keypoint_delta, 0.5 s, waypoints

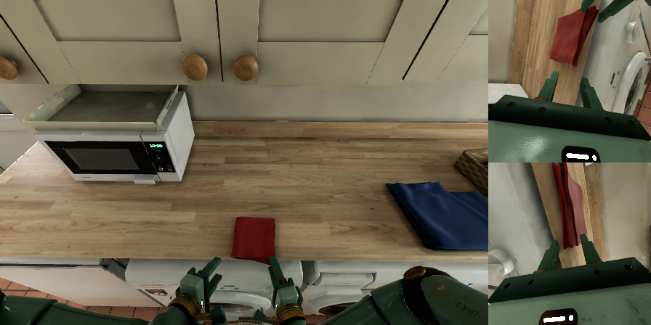R 88 662 206, -19 26 95, 0 -97 26, 41. L -75 606 176, 39 53 75, 0 82 -58, 43. Base. Head 0 46. Camera 1583, 0 72 70, 100 0 0

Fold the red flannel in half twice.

R514502509473463504473515487 L500500500 B500500500
